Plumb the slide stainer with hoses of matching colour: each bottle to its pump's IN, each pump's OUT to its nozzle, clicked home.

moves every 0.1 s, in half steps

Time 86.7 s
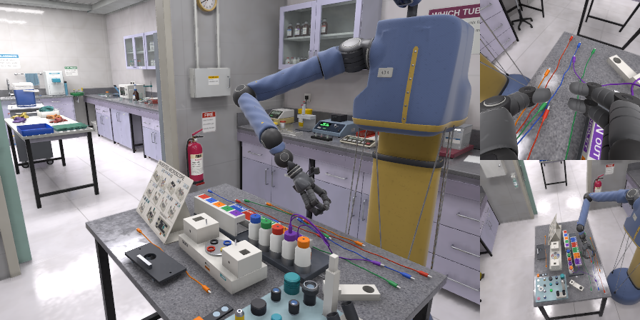C515 R585632550561571466454498411028t500474658i515524660m485525660e508532677

R542510475512452524500e488484350
R542512472509452527500e496484347
R540514471506450528500e505484347
R540514471506450528500e514482347
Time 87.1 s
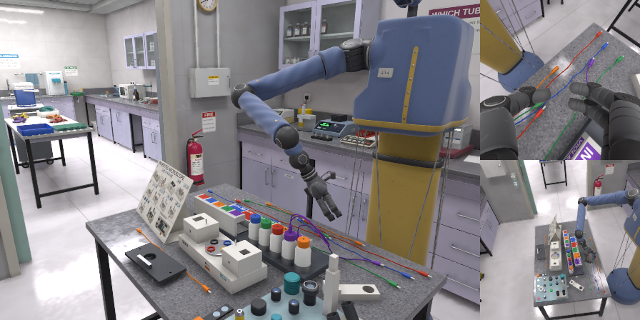C515 R593636545554583491488498401028t500474658i515524660m485525660e507529647

R540516471503450529500e525484348
R539520468499448529500e531482354
R537520467497448528500
R535520467495448527500
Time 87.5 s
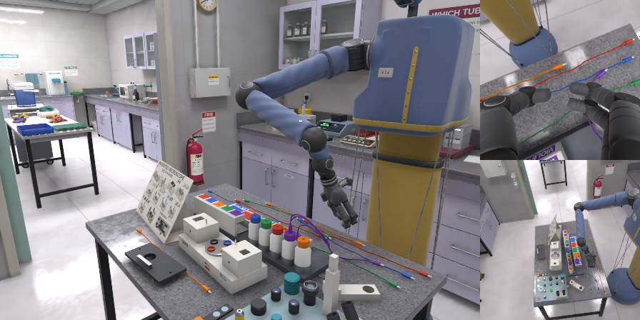C515 R600640539537593508526498403028t500474658i515524660m485525660e513525616

R534520466492446525500
R531522466490446524500
R530522468486446522500e547484405
R530520468484444521500
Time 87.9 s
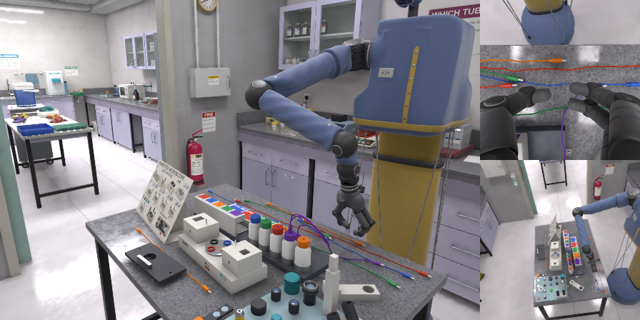C515 R606646532516598512562499422028t500474658i515524660m485525660e523523593

R527520469482444518500
R526520468481444515500
R523518469483442511500
R521516468486440509500e525488461
